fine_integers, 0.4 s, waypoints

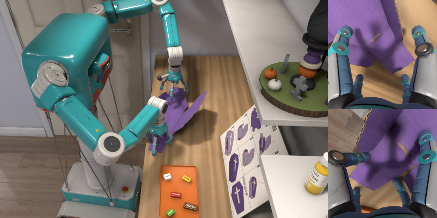R 409 -159 7, 1 1 -100, 99 -10 1, 61, tips 0 -37 117, 78 0 121, 0 37 118, -79 0 120. L 443 154 69, 1 0 -100, -99 11 -1, 125, tips 0 69 125, 69 0 124, 0 -69 124, -69 0 124. Base. Camera 558 -1050 998, -10 74 -66, 99 14 1
40894,-15906,747,-23322,-21009,-229,6070,0,-3666,11748,7801,0,12078,0,3744,11770,-7930,0,12028,44262,15399,6940,-20933,23279,-152,12452,0,6901,12470,6920,0,12427,0,-6891,12437,-6855,0,12413,0,0,0

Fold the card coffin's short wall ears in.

40827,-16059,-38,-23426,-21016,-18,4602,0,-2184,11171,7699,0,12150,0,1577,10959,-7738,0,12131,44327,15402,6009,-20935,23284,-141,12587,0,7239,12310,7285,0,12347,0,-7234,12347,-7298,0,12309,-4,-2,5
